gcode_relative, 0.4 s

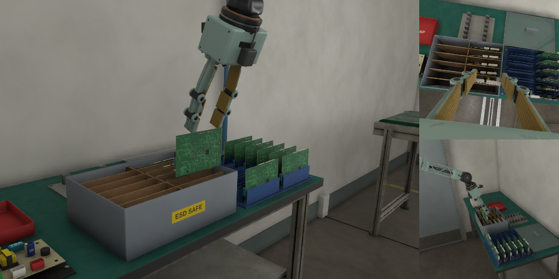R 1088 137 990, 39 0 -92, 0 -100 0, 74. Base. Camera 464 761 1160, 68 -69 -24, -71 -70 2

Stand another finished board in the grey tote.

G91 G1 X-1.8 Y0.5 Z-27.8 A-0.2 B-1.0 C0.5 S66.4
